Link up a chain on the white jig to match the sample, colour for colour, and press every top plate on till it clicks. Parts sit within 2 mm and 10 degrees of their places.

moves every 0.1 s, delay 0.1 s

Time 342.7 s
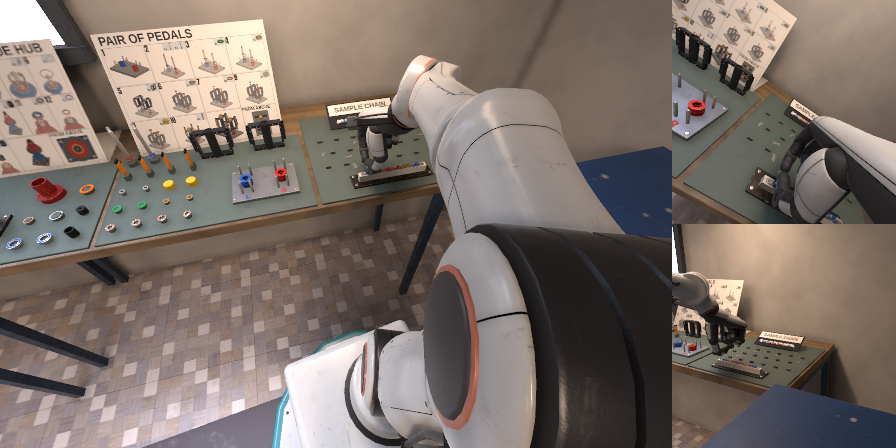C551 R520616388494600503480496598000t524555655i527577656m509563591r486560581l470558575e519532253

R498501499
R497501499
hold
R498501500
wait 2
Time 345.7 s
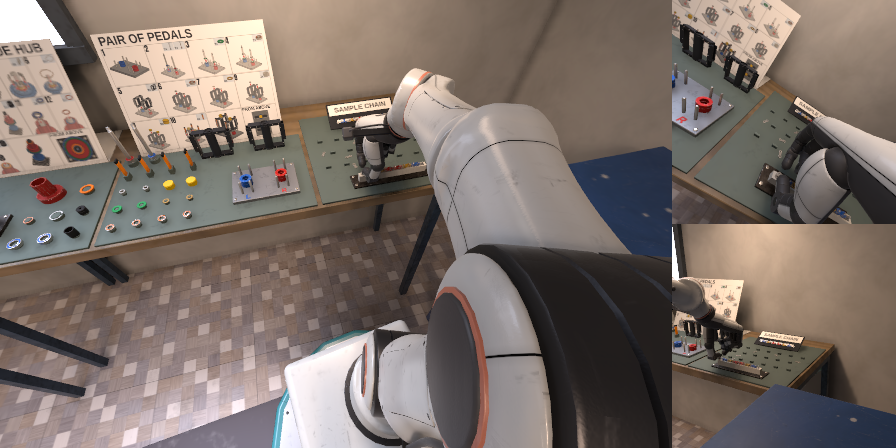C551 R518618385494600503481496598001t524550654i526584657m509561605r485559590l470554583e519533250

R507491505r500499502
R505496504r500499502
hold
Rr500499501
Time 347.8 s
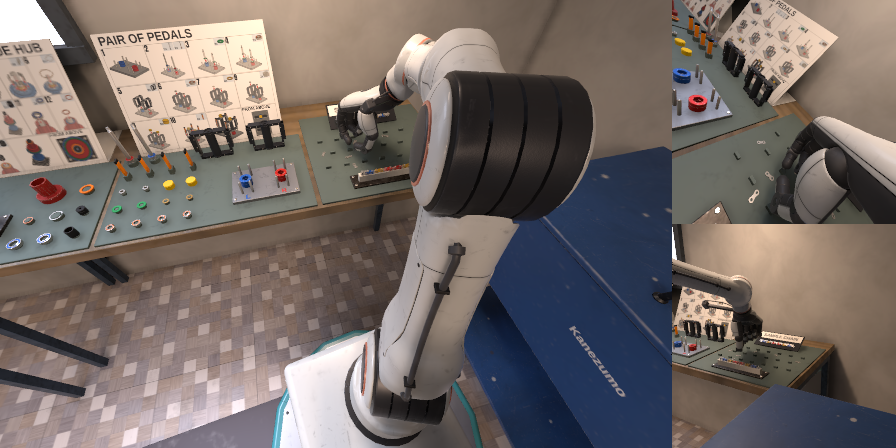C551 R512621412493600499438496579003t524549654i525585657m509561606r486557594l470555584e524534289

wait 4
R496504497
R493508496
R491511496i500499500m499500500
R491513496
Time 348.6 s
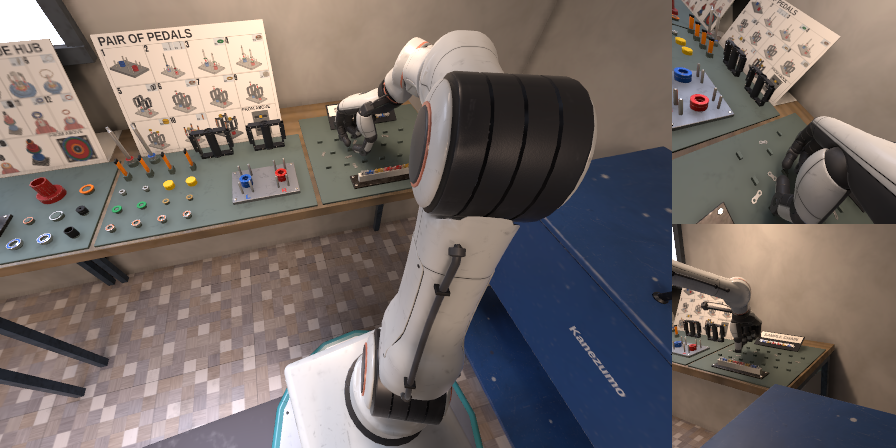C551 R510623412493600499438496579003t524549654i525585657m509561606r486557594l470555584e523534288

R494513496
R497511498i501500500
R498508499
R499506499
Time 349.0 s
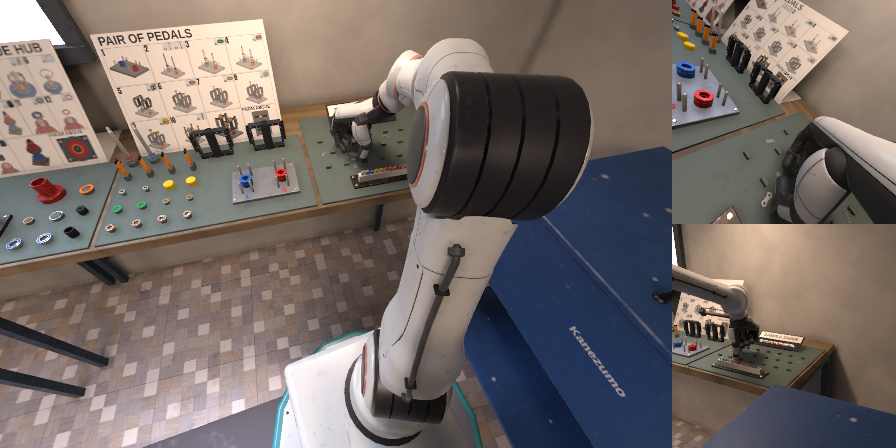C551 R509628411493600499439497579002t524549654i526584657m508561605r486557594l470555584e523534289

hold
hold
Rt500504500i500495500
hold
Rm501500500
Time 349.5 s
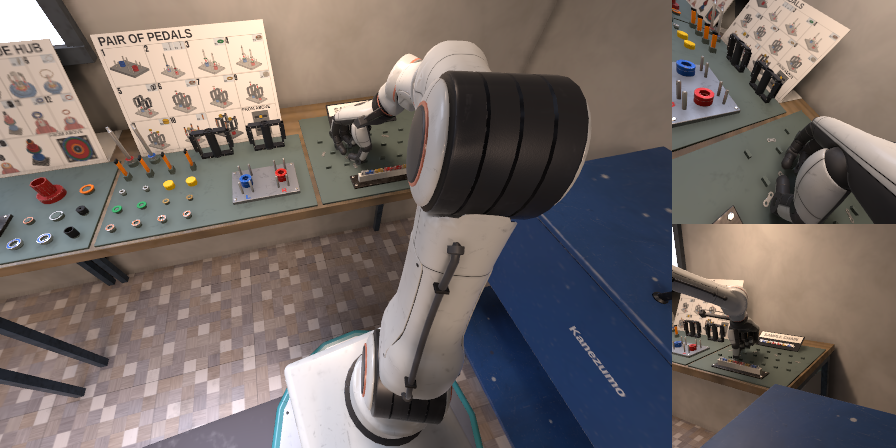C551 R509629411493600500438496579000t524551654i526582656m508561605r486557594l470555584e523534289

Rt500503501i500496501
Ri500496501
Rt500503500i500496500
Rt500504500i500496500
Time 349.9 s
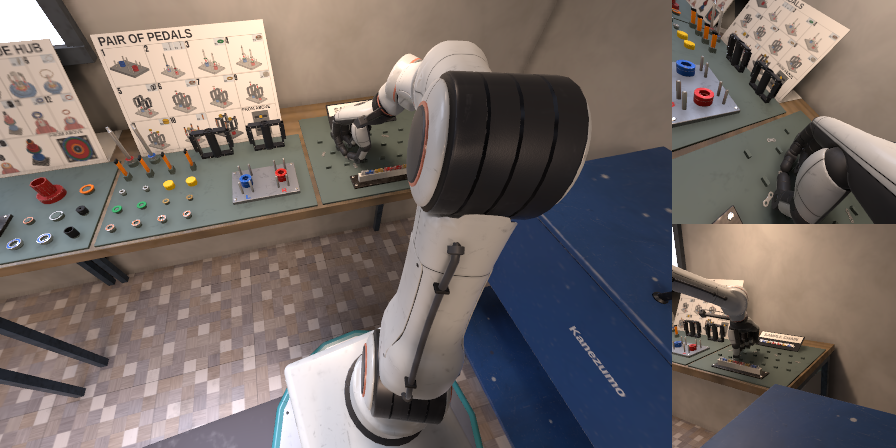C551 R509629411493600500439496579000t524555655i527577657m509561605r486557594l470555584e523534289

Rt500500499i500499499
Rt500503498i500497498m500501497r500500497l501501498
Rt501503498i501496498m500499495r500500496l501501496
Rm500500495r500500496
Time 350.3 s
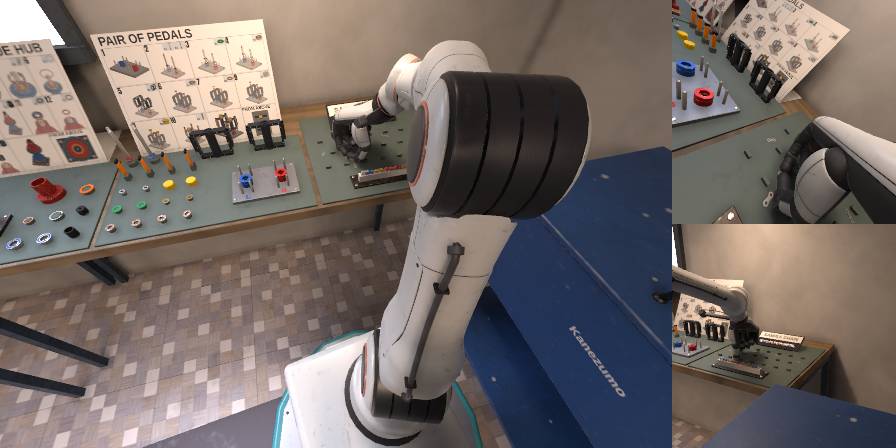C551 R509629411493600500439496579000t524555654i526577656m509562603r486557592l470556583e523534289

Rm500500495r500500496l501501496
Rm500500495r500500496l501501497
Rm500500496r500501496l500501497
Rm500500496r500501496l500501497
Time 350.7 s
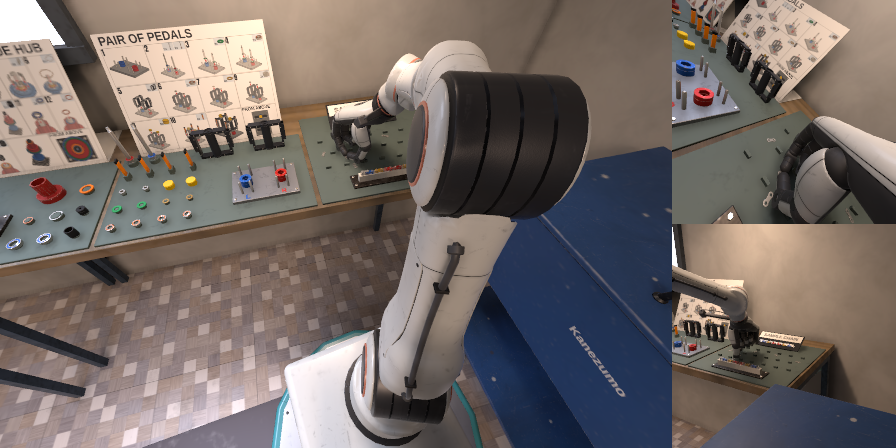C551 R509629411493600500439496579000t525554654i527576657m509561597r486557587l470557578e523534289

hold
Rm500501497r500501497l500501497
hold
R499501498m500501498r499502498
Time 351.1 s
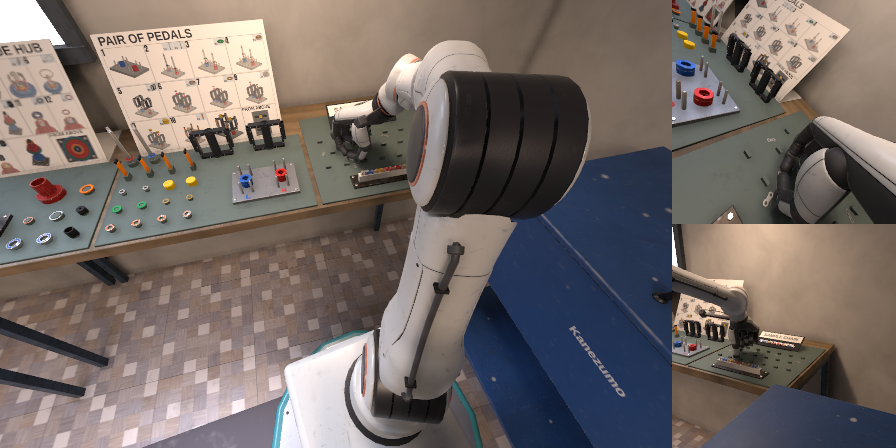C551 R509629411493600500439496579000t525554654i527576657m509562593r486558583l469559574e523534289

R499498498
R499495499
R499491499
R499490499
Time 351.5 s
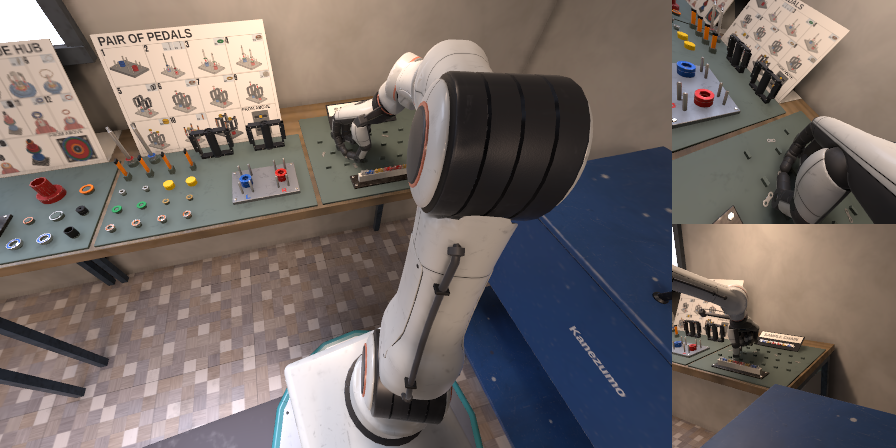C551 R509627411493600499439496579000t525554655i527576657m509563591r485560582l469559574e523534288

R499490499
R499490499
R499493499
R499497499
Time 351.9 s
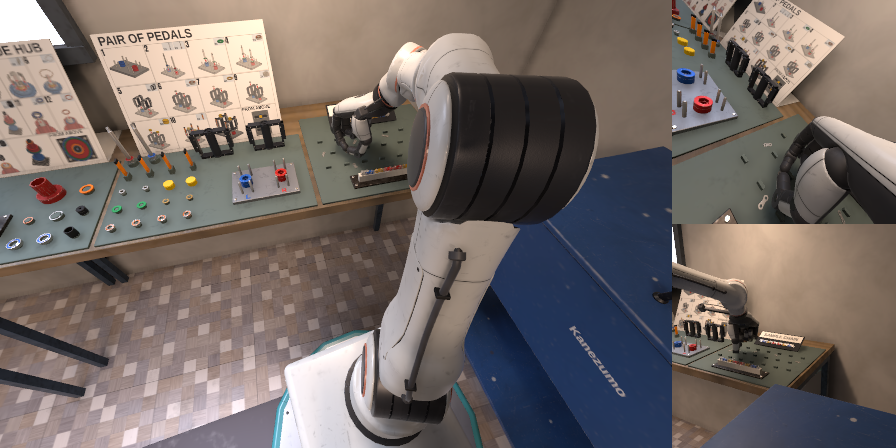C551 R509623411493600500439496579000t525554655i527576657m509563591r485560582l469559574e523533287

hold
hold
Ri500497498l501500500
hold
hold
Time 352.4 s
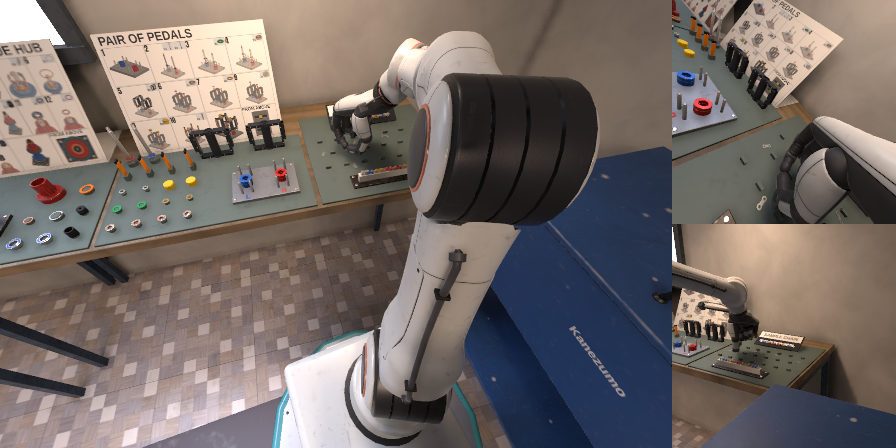C551 R509622411493600499438496579000t524554655i527576657m509563591r485560582l469559574e523533287

Rl501500500
hold
hold
hold
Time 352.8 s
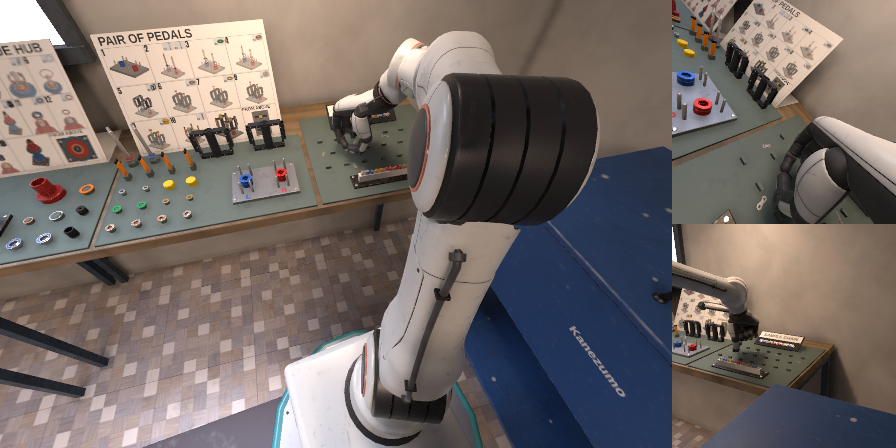C551 R509622411493600499438496579000t524554655i526576657m509563591r485560582l469559574e523533287

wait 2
R502493495500503500500
R506486491500507499500
R512485484500511499500
R516490477500514500500
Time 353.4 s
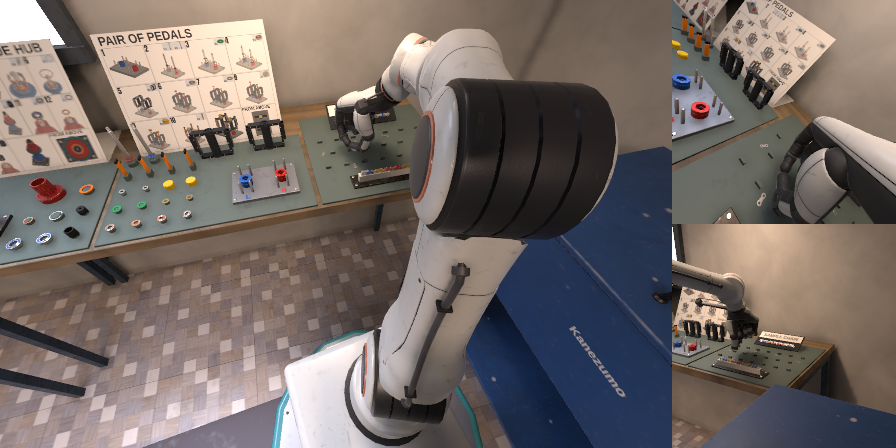C551 R512618407494600500446497584000t524554655i526576657m509563591r485560582l469559574e523532280

R520494472500516500500
R521498471500516499500
R520501472500515499500
R518501474499514499500
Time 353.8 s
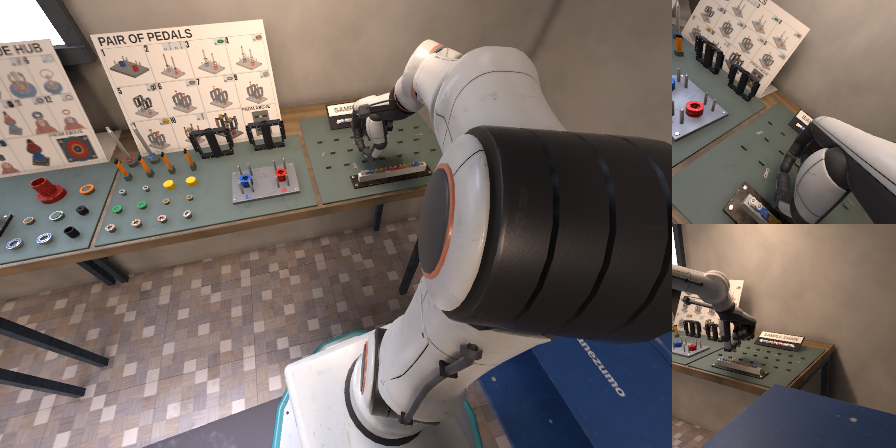C551 R521616396493600503468495595000t524554655i526576657m509563591r485560582l469559574e521531263

R515500479499511499500
R510501485499507499500
R505501492
R501501498499501499500
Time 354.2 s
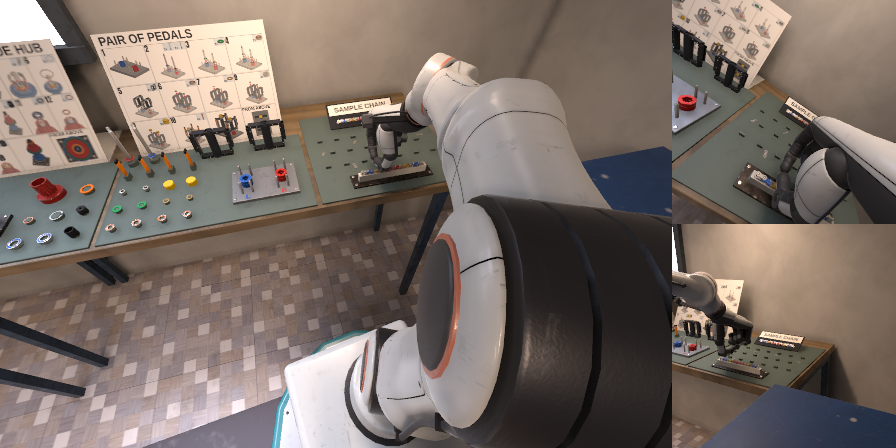C551 R526616389493600503479496598000t524554655i526576657m509563591r485560582l469559574e519532255

hold
hold
hold
R498501499
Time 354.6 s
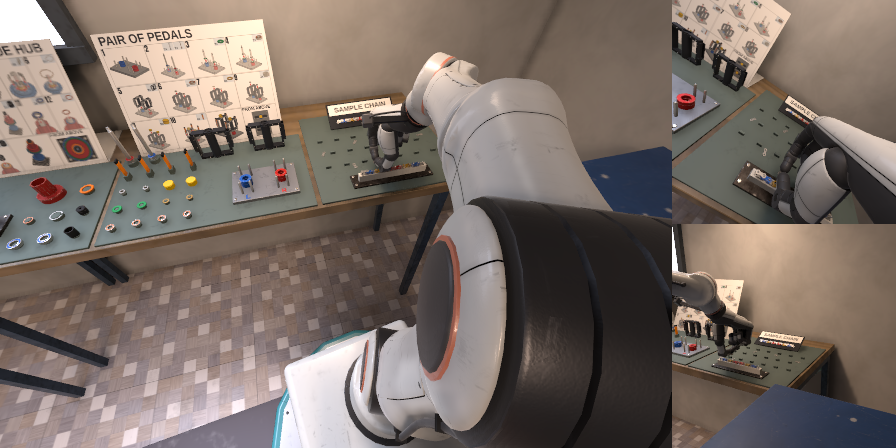C551 R526616389494600502480496598000t524554655i526576657m509563591r485560582l469559574e519532256

R497502497500500499500
R495505494
R494507493
R494509493
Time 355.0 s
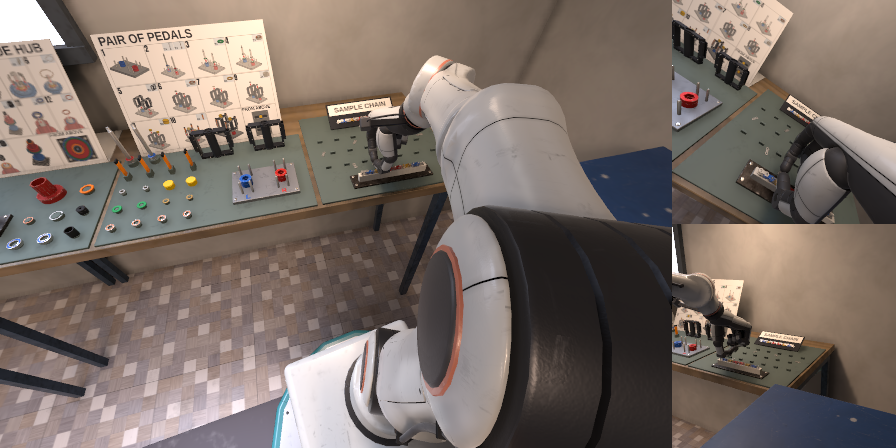C551 R525618388495600503480496598000t524554655i526576657m509563591r485560582l469559574e519532254

R496508496500501500500
R497506498
R498504499
hold
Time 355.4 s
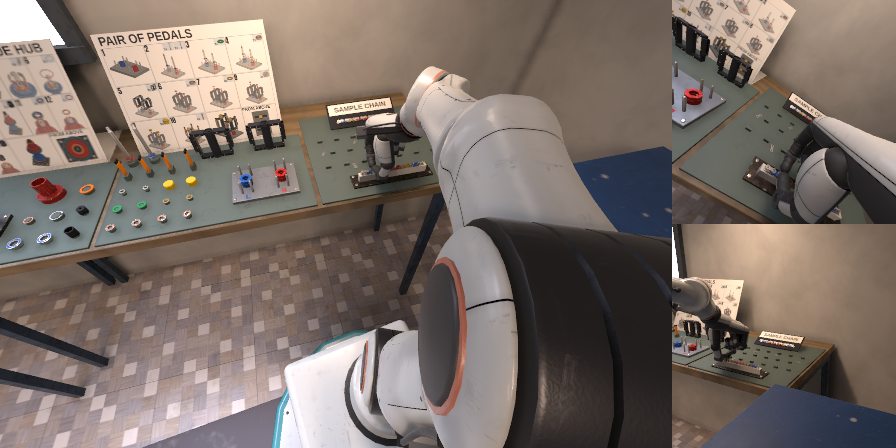C551 R524620387494600503480496598000t524554655i526576657m509563591r485560582l469559574e519532253

hold
hold
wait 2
R497501500
hold
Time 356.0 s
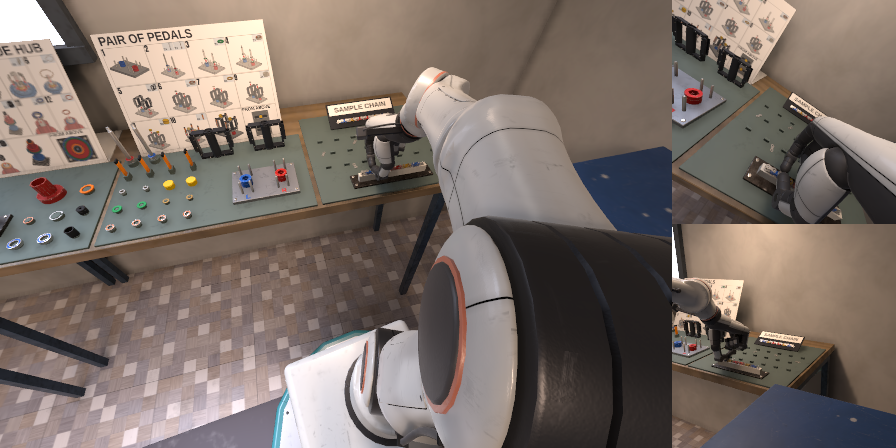C551 R524620387494600503480496598000t524554655i526576657m509563591r485560582l469559574e519532253

hold
hold
hold
Rt500502499i500498499
Rt501500500i500499500l500500501
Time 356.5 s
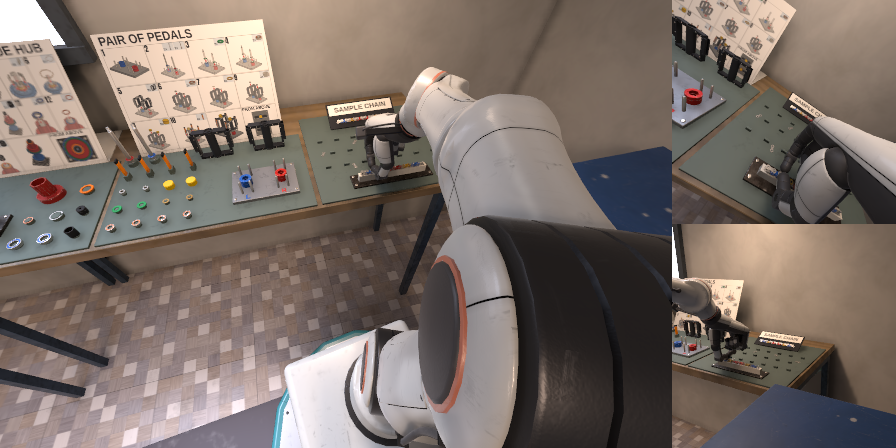C551 R524620387494600503480496598000t524554655i526576657m509563591r485560582l469559574e519532253

Rt500499500i500501500l500500501
Rt500498500i500502500r501500500l499500500
Rt500497500i500503500
Rt500496500i499506500m500499506r501498504l500500502
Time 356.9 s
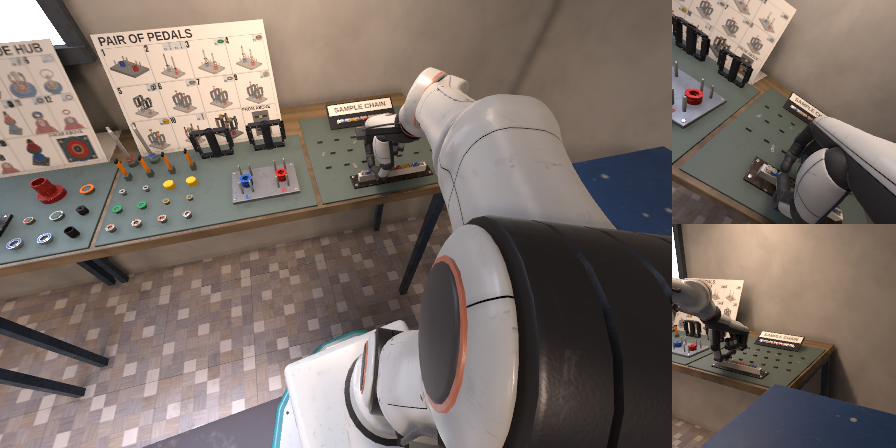C551 R524620387494600503480496598000t524552655i526578657m509563591r486560582l468559574e519532253

Rm500500506r500496505l502497507
Rm500500505r499498508l501498505
Ri500501500m500500503r499500506
Rm500500503r500501505l500500502
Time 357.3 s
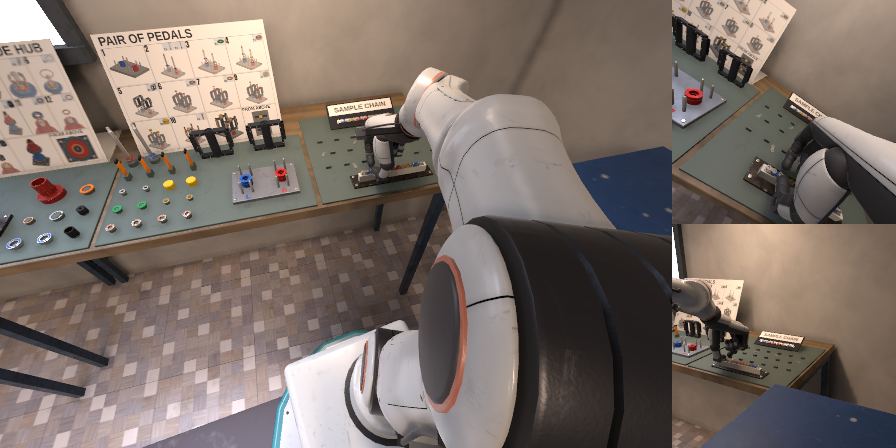C551 R524620387494600503480496598002t524549655i525584657m509562598r486557590l469557580e519532253

Rm499500503r500500503
Rm499500503r500500503l501500502
R499498499m500500503l501500502
R500492500m500500503r500500501
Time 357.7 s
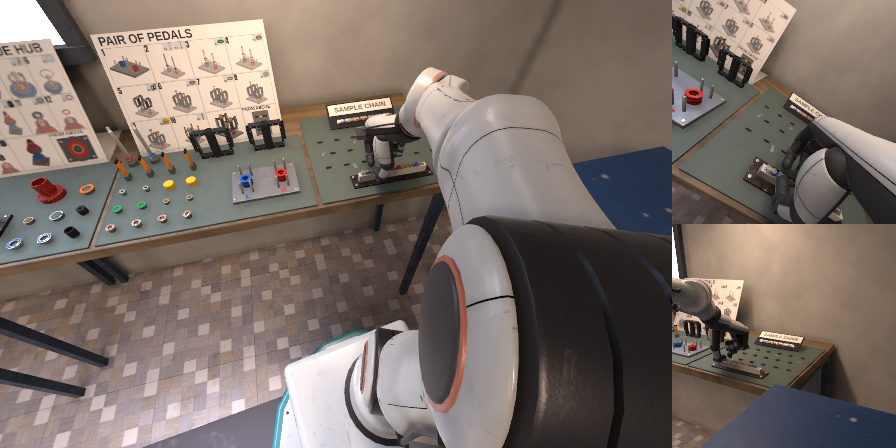C551 R524620387494600503480496598002t524549655i526584657m509562601r486557594l470557582e519532253

R503488502m500500503l500499502
R506489504m500500503
R506494504
hold
